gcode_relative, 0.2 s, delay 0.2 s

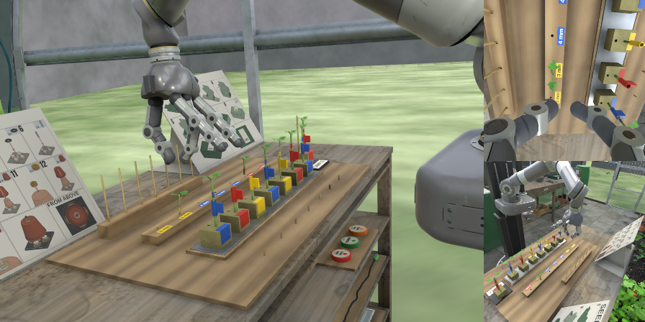R 655 77 168, -11 10 -99, -98 -19 9, 14, tips 0 -20 176, 30 125 157, 0 18 178, -30 125 157. Camera -17 679 381, 62 -74 -26, -78 -62 -8

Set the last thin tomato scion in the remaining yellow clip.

G91 G1 X2.7 Y-0.9 Z-16.3 A0.4 B-0.3 C0.2 S14.3
